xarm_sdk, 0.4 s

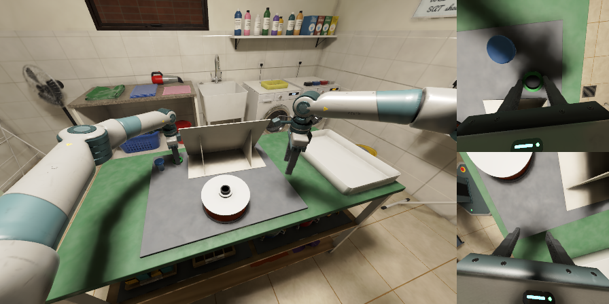R 639 -199 160, 0 0 -100, 99 -13 0, 70. L 783 352 29, 0 0 -100, 91 41 0, 55. Base. Camera 143 7 600, 79 7 -61, 9 -100 0
right.set_servo_cartesian([639.2, -199.5, 160.4, -180.0, 0.1, 82.7])
right.set_gripper_position(465)
left.set_servo_cartesian([783.5, 351.9, 28.6, -179.9, 0.1, 114.0])
left.set_gripper_position(363)
base.move(0.0, 0.0, 0.0)

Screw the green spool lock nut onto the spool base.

right.set_servo_cartesian([639.5, -199.2, 160.0, -179.9, 0.2, 82.7])
left.set_servo_cartesian([778.8, 351.9, 52.6, -180.0, 0.1, 114.1])
left.set_gripper_position(298)
base.move(0.0, -0.1, 0.0)
